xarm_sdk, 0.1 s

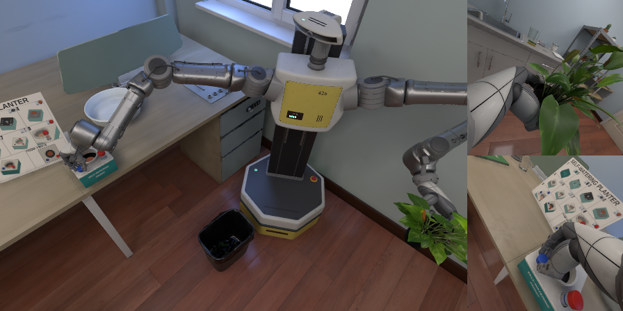R 516 -869 846, 1 0 -100, -7 -100 0, 18, tips 16 33 134, 26 67 136, 7 66 135, -11 46 60. L 619 334 982, 78 -45 -43, -50 -87 0, 71, tips 12 -8 134, 25 -100 137, 8 -92 135, -11 -47 60. Base. Camera 1051 -142 1681, -65 -12 -75, -19 98 1
right.set_servo_cartesian([516.1, -868.7, 845.7, -179.8, -0.8, -4.1])
right.set_gripper_position(145)
right.move_thumb(15.6, 32.6, 134.1)
right.move_index(25.6, 66.6, 135.6)
right.move_middle(6.7, 66.2, 135.2)
right.move_ring(-10.8, 46.3, 60.0)
left.set_servo_cartesian([619.2, 334.0, 981.6, 179.9, -64.3, -29.8])
left.set_gripper_position(586)
left.move_thumb(11.7, -8.3, 133.8)
left.move_index(24.9, -99.8, 137.3)
left.move_middle(7.6, -92.1, 135.1)
left.move_ring(-10.7, -47.0, 60.2)
base.move(0.0, 0.0, 0.0)

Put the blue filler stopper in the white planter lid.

right.set_servo_cartesian([516.2, -868.8, 846.0, -179.8, -0.8, -4.1])
right.set_gripper_position(38)
right.move_thumb(15.6, 33.0, 134.1)
right.move_index(25.0, 65.7, 135.6)
right.move_ring(-10.8, 45.8, 60.2)
left.set_servo_cartesian([619.0, 334.1, 982.2, 179.8, -64.4, -29.6])
left.set_gripper_position(459)
left.move_thumb(5.7, -24.3, 132.7)
left.move_middle(8.1, -78.1, 133.2)
